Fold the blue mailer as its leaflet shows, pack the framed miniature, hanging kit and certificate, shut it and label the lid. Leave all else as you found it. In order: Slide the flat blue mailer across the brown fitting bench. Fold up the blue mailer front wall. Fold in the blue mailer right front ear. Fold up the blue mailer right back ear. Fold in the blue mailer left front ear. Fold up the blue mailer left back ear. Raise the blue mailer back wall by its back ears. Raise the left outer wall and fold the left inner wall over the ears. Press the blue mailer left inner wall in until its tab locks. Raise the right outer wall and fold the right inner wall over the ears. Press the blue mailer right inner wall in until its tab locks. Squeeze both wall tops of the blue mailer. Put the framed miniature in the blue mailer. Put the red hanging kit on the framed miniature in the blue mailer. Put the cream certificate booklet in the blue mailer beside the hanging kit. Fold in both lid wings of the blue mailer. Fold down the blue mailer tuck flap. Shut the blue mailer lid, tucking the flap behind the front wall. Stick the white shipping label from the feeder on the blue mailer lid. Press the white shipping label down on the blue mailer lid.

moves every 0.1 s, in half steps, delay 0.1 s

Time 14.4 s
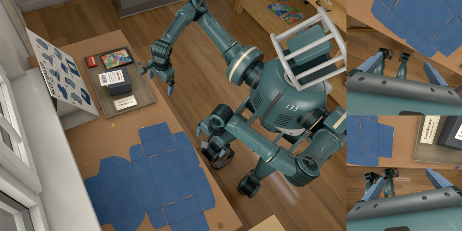C558 R499738436500600500431499573110e534687502 L550744369500600501432500573110e611699327

hold
R500496500 L500496500
R500484500e500484500 L500484500e500484500
R500468500e500468500 L500468500e500468500
R500454500e500456500 L500454500e500456500
R500446500e502452498 L500446500e500452502
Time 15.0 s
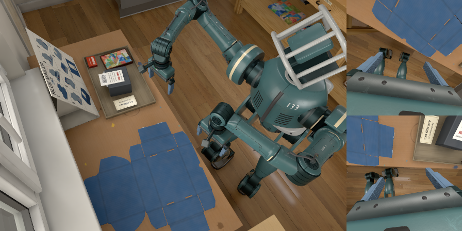C558 R499736436500600500431499573110e534684502 L550741369500600501432500573110e611696327

R500450500e502454498 L500450500e500454502
R500458500e500460500 L500458500e500458500
R500462500e500460500 L500462500e500460500
R500462500e500460500 L500462500e500460500
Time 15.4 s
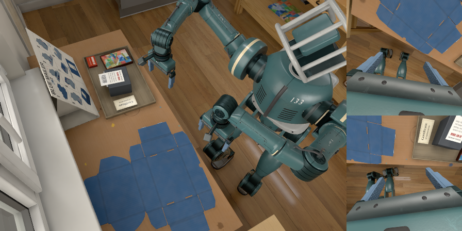C558 R499725436500600500431499573110e534674502 L550731369500600501432500573110e611686328

R500462500e500460500 L500462500e500460500
R500460500e500460500 L500460500e500460500
R500460500e500460500 L500460500e500460500
R500460500e500460500 L500460500e500460500
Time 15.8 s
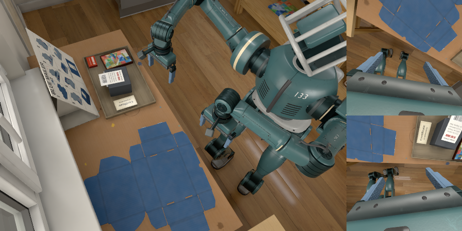C558 R499717436500600500431499573110e534666502 L550723369500600501432500573110e612678328

R500466500e498462502 L500466500e500464498
R500480500e498472502 L500480500e498474498
hold
hold
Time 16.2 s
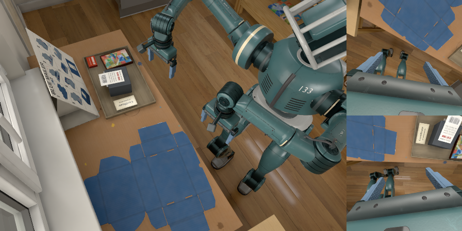C558 R499709436499600500431499573110e534658502 L550715369500600501432500573110e611670327

hold
R500498500
hold
B499499495
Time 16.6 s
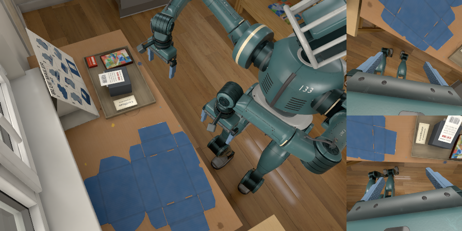C558 R499709436500600500431499573110e534658502 L550715369500600501432500573110e611670327

B495498482
B490496464
B486494448
B484493440
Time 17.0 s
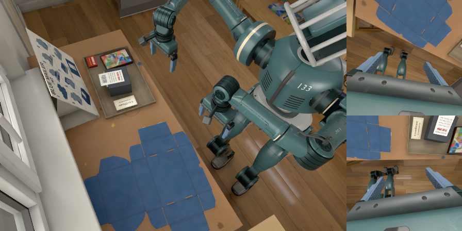C558 R501709448500600501437499577110e539658509 L547715378500600501437499578110e607670330

B484493439
B486494446
B489495460
B494497479
